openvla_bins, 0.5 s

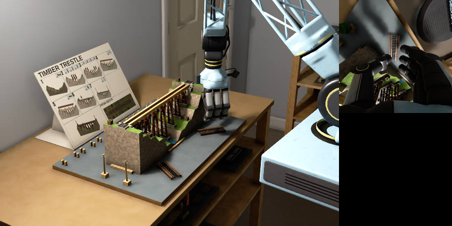R 154 -2 1761, 1 91 41, 30 39 -87, 20, tips 0 -23 176, 30 20 178, 0 20 178, -30 21 179. Base. Camera 834, -1 -91 -42

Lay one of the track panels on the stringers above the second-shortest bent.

128 153 140 128 128 128 33 128 128 128 128 128 128 128 128 128 128 128 128 128 128 128
